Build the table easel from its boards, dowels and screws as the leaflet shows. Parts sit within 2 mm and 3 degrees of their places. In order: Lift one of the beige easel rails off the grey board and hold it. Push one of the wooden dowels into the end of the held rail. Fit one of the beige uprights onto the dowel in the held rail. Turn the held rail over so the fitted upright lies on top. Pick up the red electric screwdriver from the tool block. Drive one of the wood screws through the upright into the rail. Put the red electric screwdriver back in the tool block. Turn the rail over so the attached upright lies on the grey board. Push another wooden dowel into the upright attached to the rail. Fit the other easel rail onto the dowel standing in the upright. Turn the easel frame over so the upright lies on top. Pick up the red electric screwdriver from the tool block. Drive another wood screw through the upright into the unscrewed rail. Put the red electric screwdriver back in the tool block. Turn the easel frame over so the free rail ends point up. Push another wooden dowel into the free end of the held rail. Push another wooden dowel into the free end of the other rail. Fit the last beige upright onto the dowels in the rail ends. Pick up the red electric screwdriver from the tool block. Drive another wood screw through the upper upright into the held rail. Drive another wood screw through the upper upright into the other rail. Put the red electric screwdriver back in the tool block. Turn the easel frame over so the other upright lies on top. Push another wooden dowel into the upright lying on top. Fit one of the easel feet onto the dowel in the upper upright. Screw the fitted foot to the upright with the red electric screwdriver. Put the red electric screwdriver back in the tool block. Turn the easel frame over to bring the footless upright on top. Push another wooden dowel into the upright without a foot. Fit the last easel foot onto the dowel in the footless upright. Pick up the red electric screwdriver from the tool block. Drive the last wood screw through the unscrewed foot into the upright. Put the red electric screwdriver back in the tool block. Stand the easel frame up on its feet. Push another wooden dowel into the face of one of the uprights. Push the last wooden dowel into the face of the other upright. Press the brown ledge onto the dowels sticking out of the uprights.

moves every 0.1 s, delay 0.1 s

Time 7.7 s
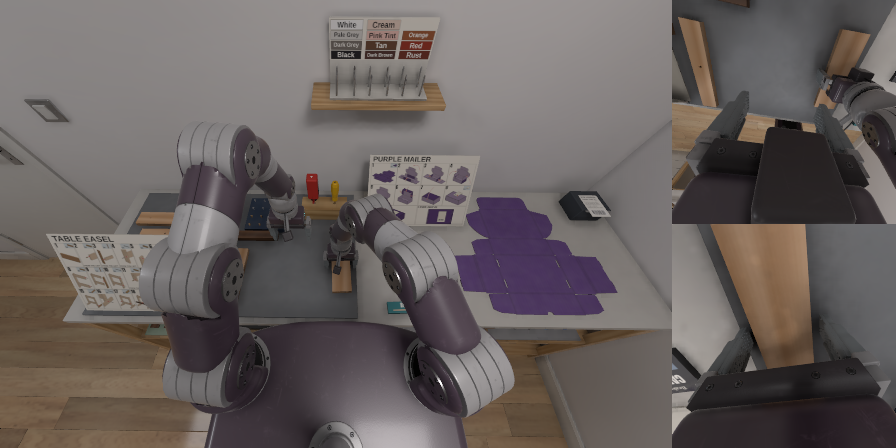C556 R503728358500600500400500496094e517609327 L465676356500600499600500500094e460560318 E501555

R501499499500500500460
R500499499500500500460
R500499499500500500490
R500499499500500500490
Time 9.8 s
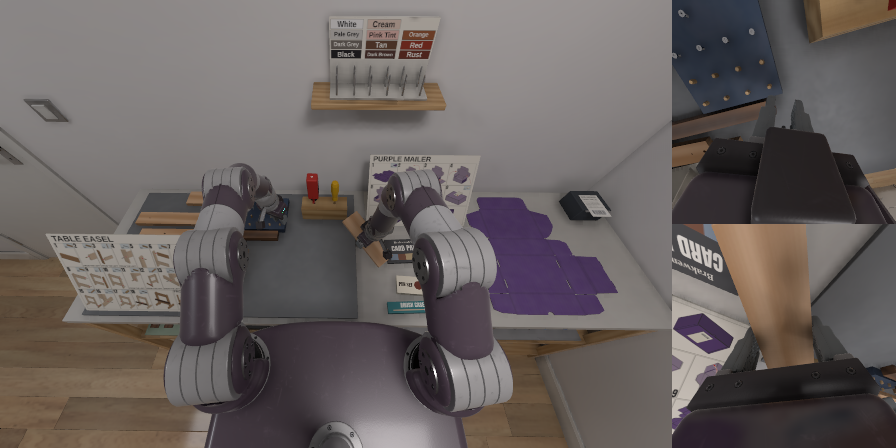C556 R533710382494591542427525436070e539594331 L444710397511598518589499455025e444603337 E501555

R545482528518482485500 L493510513
R543480526517483484500 L497504506502502500500
R538481522516482484500
R531482519514480484500
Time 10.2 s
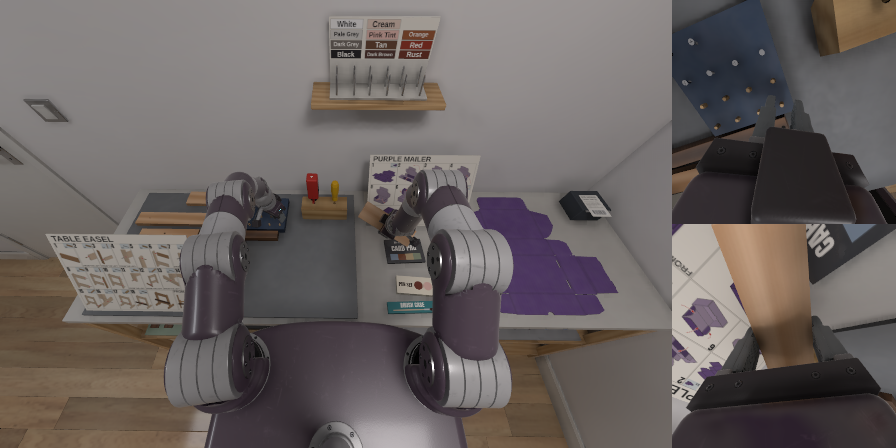C556 R551703393499578563456556430070e550593330 L442713401512597521587500451025e441609337 E501555

R527481518513479483500
R524481516513480484500
R521481514513480484500
R520480513514480483500
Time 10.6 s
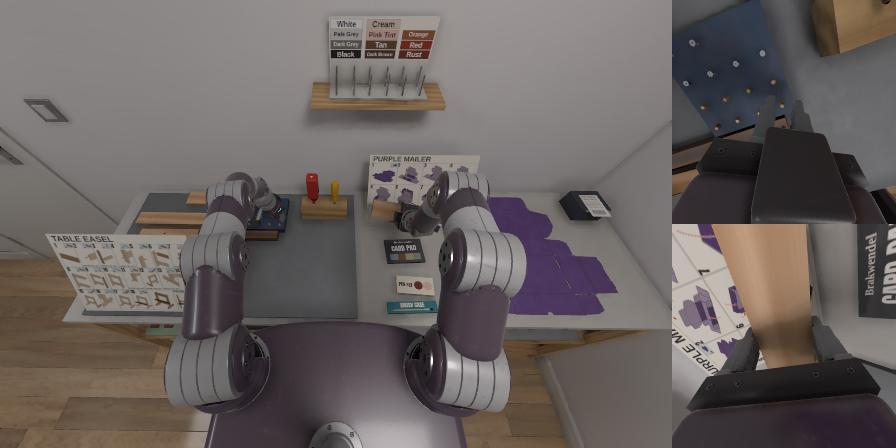C556 R562695401495565576496576435070e560594329 L442713401512597521587500451025e441609337 E501555

R517479511514481484500
R511480508513481484500
R497486504512480484500
R483494500511478486500
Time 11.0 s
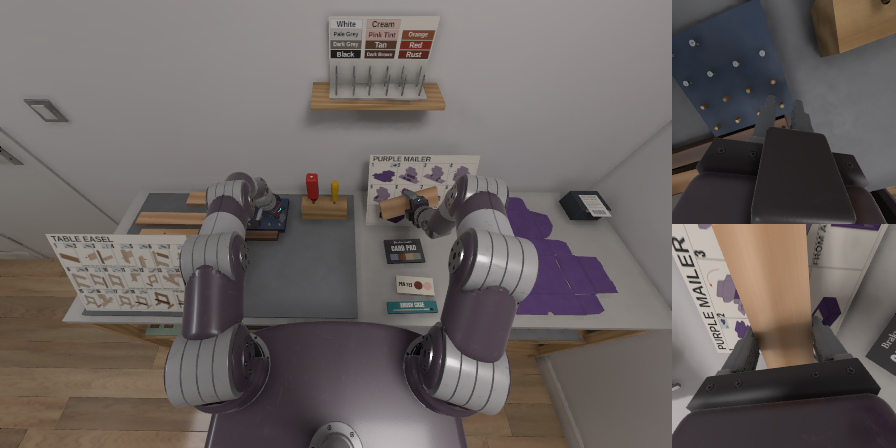C556 R565687405485551585534583456070e566595327 L442713401512597521587500451025e441609337 E501555

R472500497510476487500
R465504494510476488500
R461505492511476489500
R460506489512476490500
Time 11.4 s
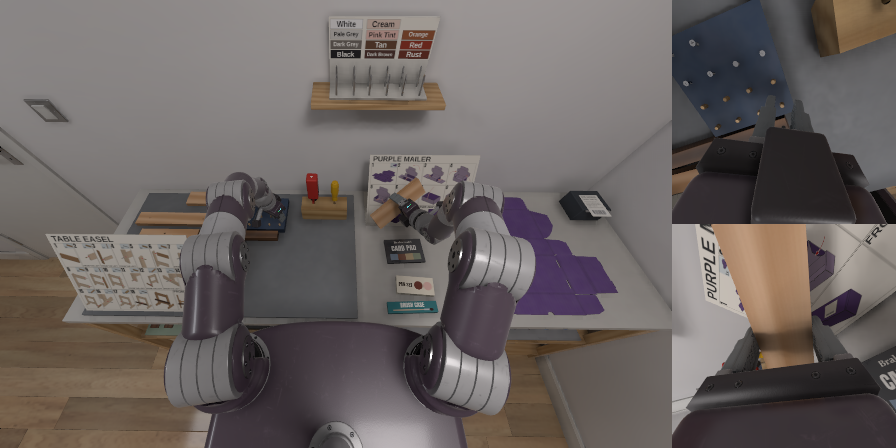C556 R552689403463542583561578487070e566601328 L442713401512597521587500451025e441609337 E501555

R460506486513475491500
R461505484514475492500
R461504481514476492500
R462504478515476493500
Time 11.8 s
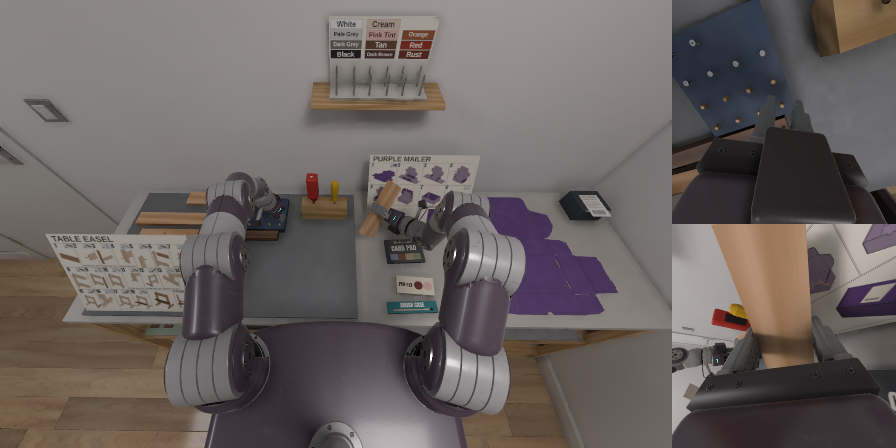C556 R534692397439533572569567527070e564609329 L442713401512597521587500451025e441609337 E501555

R463504475516476495500
R465503473517477496500
R467503471517477497500
R469503469517477498500
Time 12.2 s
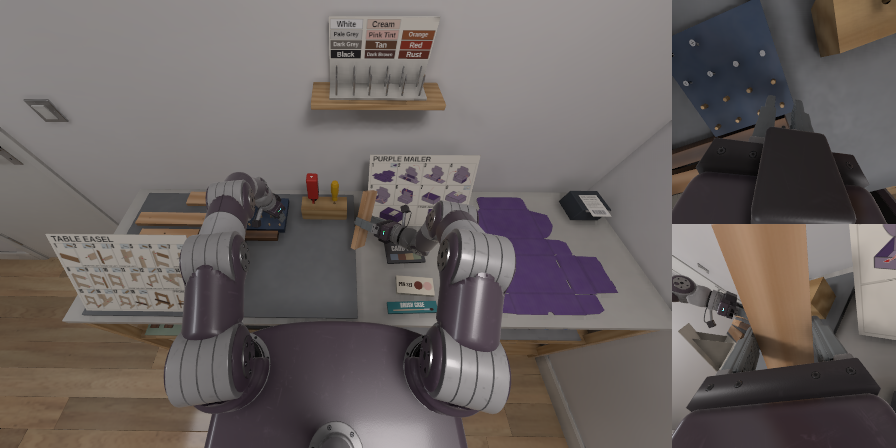C556 R519694385419522554557550565070e562617329 L442713401512597521587500451025e441609337 E501555

R471502466519478499500
R474502464519478500500
R476502462519478502500
R479503461519479503500
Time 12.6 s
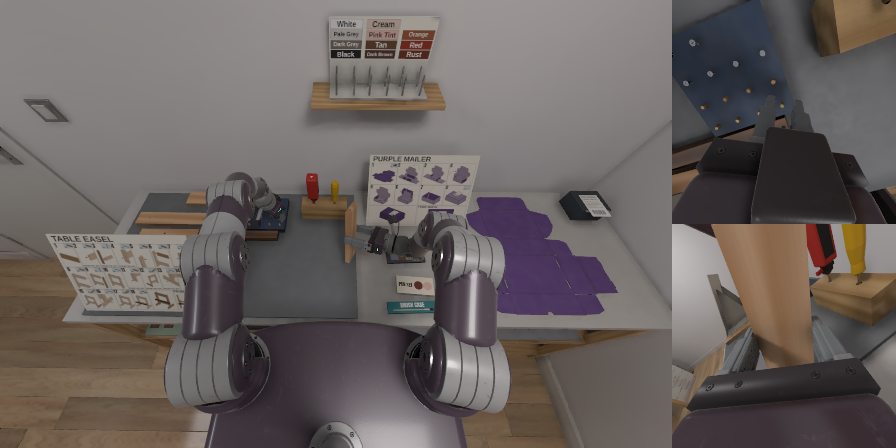C556 R508695370405510528530526592070e559626328 L442713401512597521587500451025e441609337 E501555

R482503459519479504500
R486503460518480505500
R492506472513486504500
R496509485506493502500
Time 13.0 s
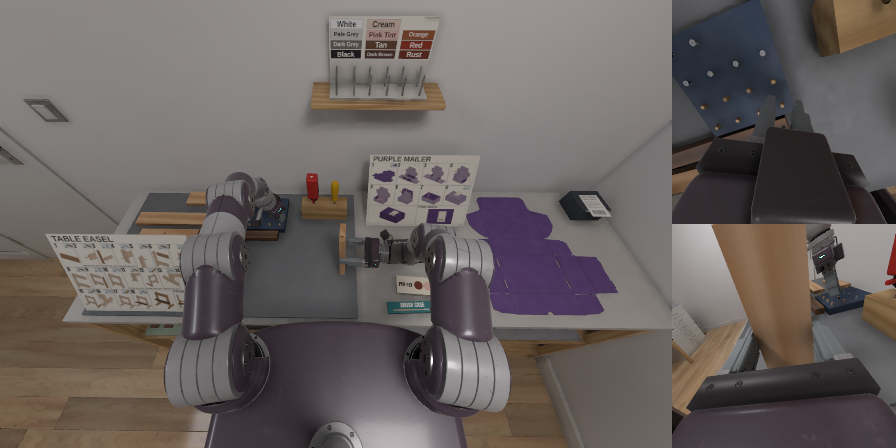C556 R502698355400500502502502600070e557635326 L442713401512597521587500451025e442609338 E501555

R498508493502497501500 L500499499
R499505498
R500502499
R500501499
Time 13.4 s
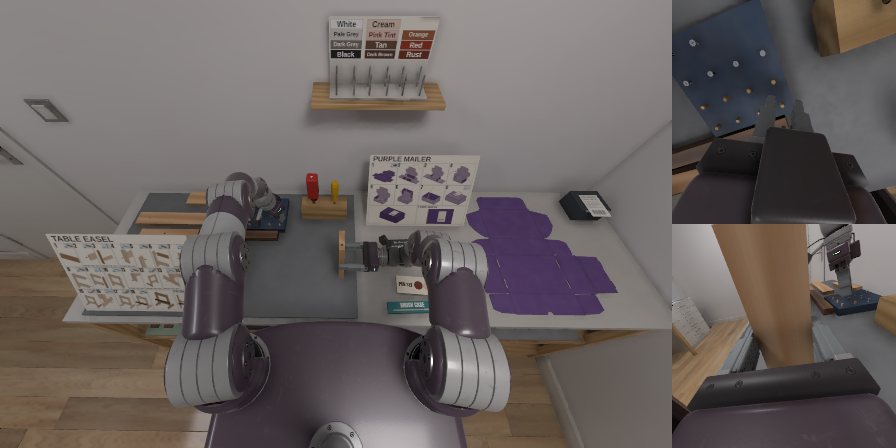C556 R501700353400499500500499600070e556638325 L442713401512597521587500451025e441609338 E501555

hold
hold
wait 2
L500498499
hold
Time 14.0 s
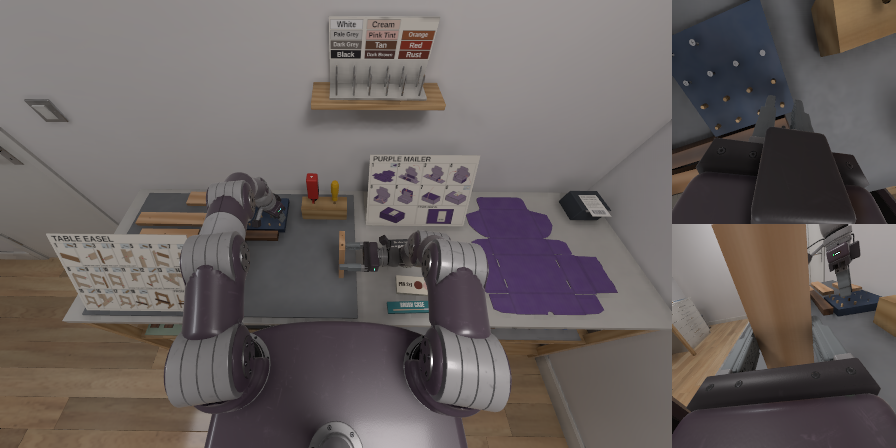C556 R502700353400499500500499600070e556638325 L442713401512597521587500451025e441609338 E501555

hold
hold
hold
hold
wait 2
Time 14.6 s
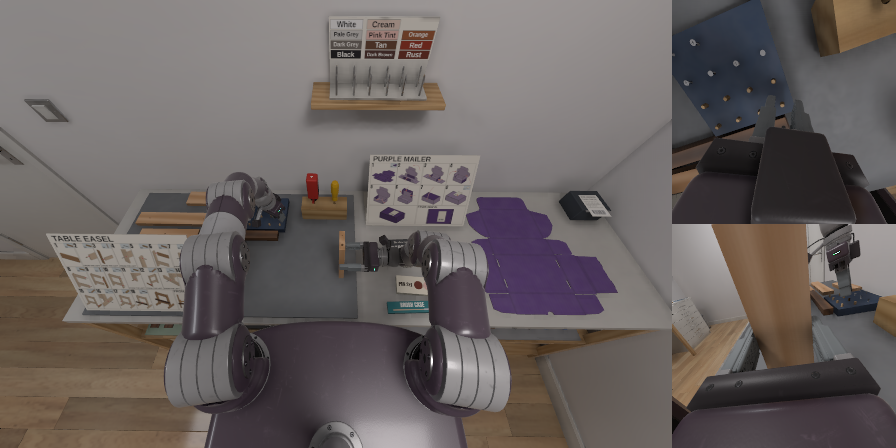C556 R502700353400499500500499600070e556638325 L442713401512597521587500451025e441609338 E501555

hold
L500505499
L500512499
L500516499
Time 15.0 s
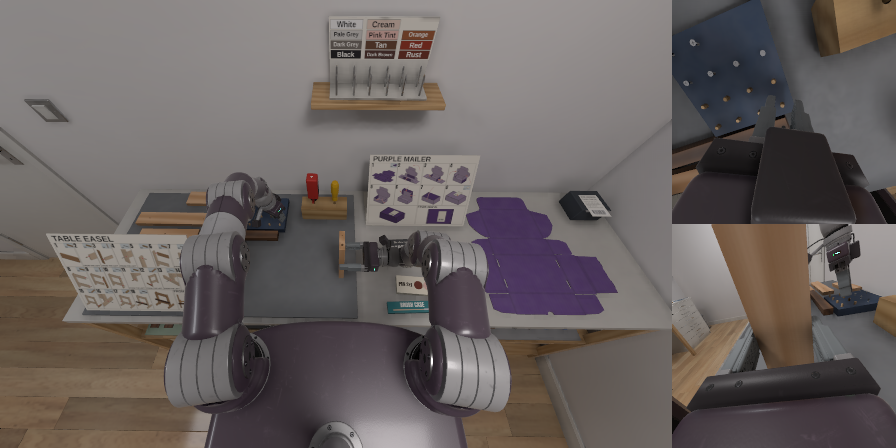C556 R502700353400499500500499600070e556638325 L442715401512597521587500451025e441612338 E501555

L500517499
L500513499
L500507499
L500503500
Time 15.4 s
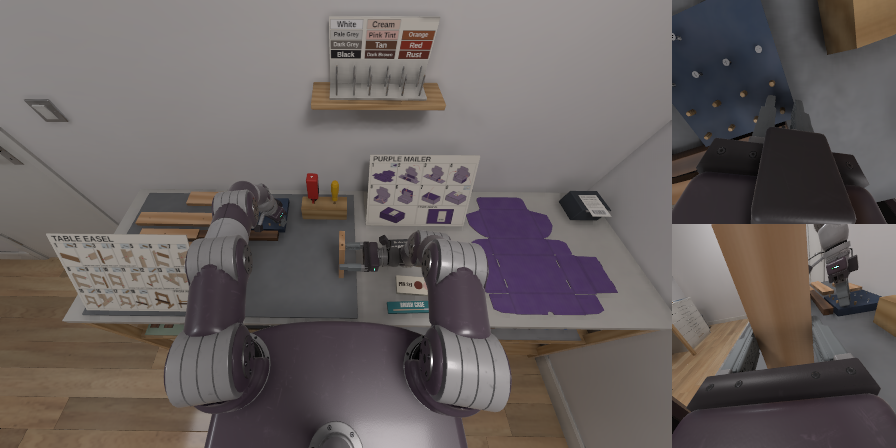C556 R502700353400499500500500600070e556638325 L442721401512597521587500451025e441618338 E501555

hold
hold
L500499499501500500475
hold
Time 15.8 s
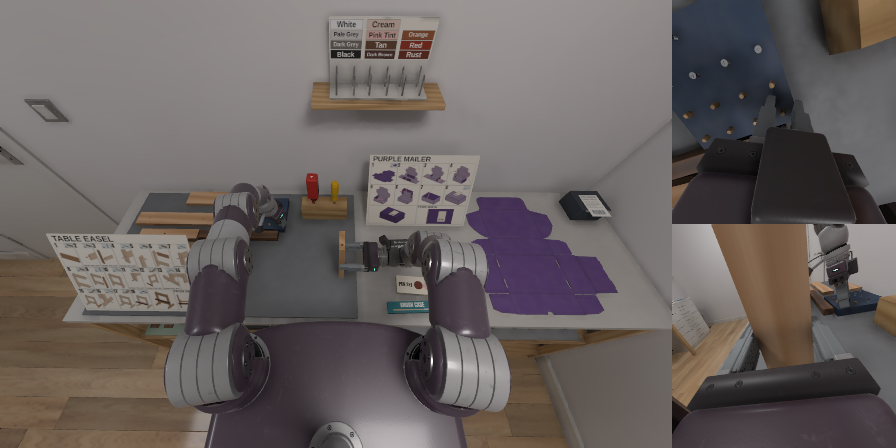C556 R502700353400499499500499600070e556638325 L442722401512597521587500451025e441618338 E501555

hold
hold
hold
hold
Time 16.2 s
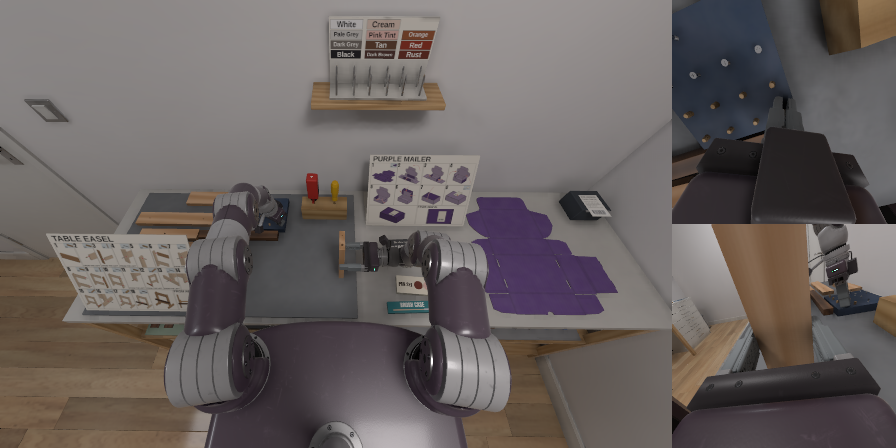C556 R502700353400499500500499600070e556638325 L442722401512597522587500451006e441618338 E501555

hold
L500493499
L501485499
L503473497
L507464493
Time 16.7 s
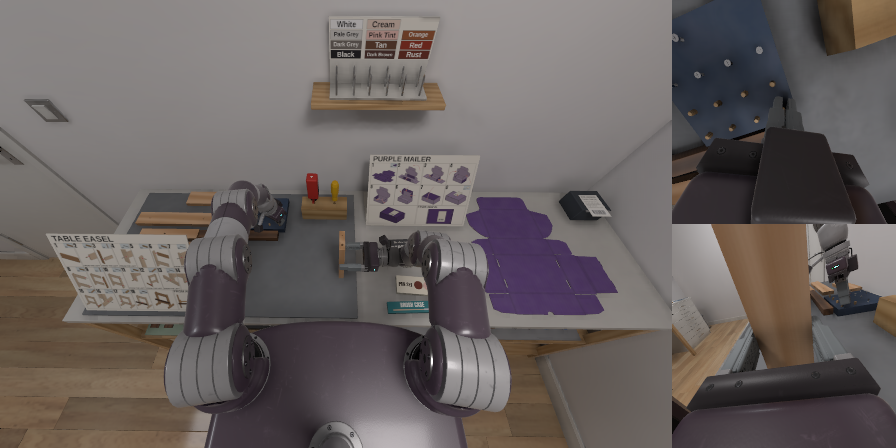C556 R502700353400499499499499600070e556639325 L442717401512597522587500451006e442611338 E501555

L519464484
L530468475
L535469471
L536470470
